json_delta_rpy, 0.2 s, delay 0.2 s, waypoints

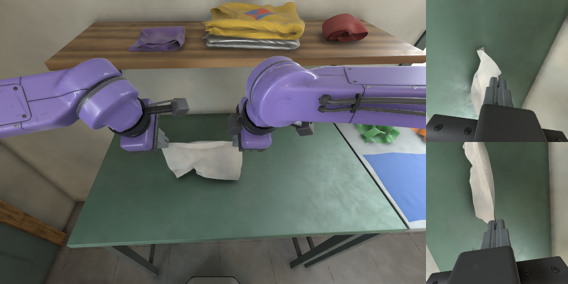R 432 -63 187, 40 14 -91, 92 2 40, 2. L 429 124 186, 40 -13 -91, 91 2 40, 2. Base. Head 0 48. Camera 129 0 519, 67 0 -74, 0 -100 0

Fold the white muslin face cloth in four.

{"right": {"position": {"x": -37.6, "y": -0.9, "z": -43.8}, "rotation": {"roll": 0.0, "pitch": 1.4, "yaw": 0.0}, "grip": 0.06}, "left": {"position": {"x": -38.0, "y": -0.7, "z": -43.8}, "rotation": {"roll": -0.1, "pitch": 1.5, "yaw": 0.0}, "grip": 0.00}, "head": {"pan": 0.2, "tilt": -0.1}}
